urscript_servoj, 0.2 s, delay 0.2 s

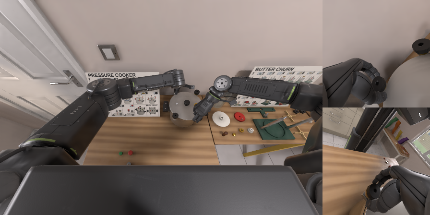R joints 86 58 -111 106 120 -66 -97, 380 -205 163, 1 0 -100, -65 76 0, 37, tips 12 15 104, 20 64 105, 5 64 105, -9 34 52, -19 34 47. L joints 71 3 -90 74 37 -70 72, 571 -98 161, -2 -1 -100, -99 13 1, 36, tips 13 -15 104, 20 -64 106, 5 -64 105, -8 -34 52, -18 -33 48. Torso joints 872. Base. Head 0 58. Camera 123 -2 677, 53 0 -85, 0 -100 0
servoj([1.4951, 1.0141, -1.9300, 1.8504, 2.1025, -1.1476, -1.6867]) # right
rq_move(138) # right
set_thumb([0.012, 0.015, 0.104]) # right
set_index([0.020, 0.064, 0.105]) # right
set_middle([0.005, 0.064, 0.105]) # right
set_ring([-0.009, 0.034, 0.052]) # right
set_little([-0.019, 0.034, 0.047]) # right
servoj([1.2319, 0.0491, -1.5641, 1.2890, 0.6469, -1.2182, 1.2635]) # left
rq_move(140) # left
set_thumb([0.013, -0.015, 0.104]) # left
set_index([0.020, -0.064, 0.106]) # left
set_middle([0.005, -0.064, 0.105]) # left
set_ring([-0.008, -0.034, 0.052]) # left
set_little([-0.018, -0.033, 0.048]) # left
set_torso([0.872])
set_base([0.000, 0.000, 0.0000])
set_head([-0.0014, 1.0121])

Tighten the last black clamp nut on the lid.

servoj([1.5121, 0.9322, -1.9440, 1.8013, 2.1055, -1.2751, -1.8542]) # right
rq_move(155) # right
set_thumb([0.012, 0.018, 0.104]) # right
set_index([0.020, 0.061, 0.105]) # right
set_middle([0.005, 0.060, 0.105]) # right
set_ring([-0.009, 0.033, 0.055]) # right
set_little([-0.018, 0.032, 0.051]) # right
servoj([1.2520, -0.0232, -1.5983, 1.2349, 0.6213, -1.3642, 1.5038]) # left
rq_move(156) # left
set_thumb([0.013, -0.018, 0.104]) # left
set_index([0.020, -0.060, 0.106]) # left
set_middle([0.005, -0.060, 0.105]) # left
set_ring([-0.008, -0.034, 0.054]) # left
set_little([-0.018, -0.033, 0.049]) # left
set_base([0.000, 0.000, 0.0003])
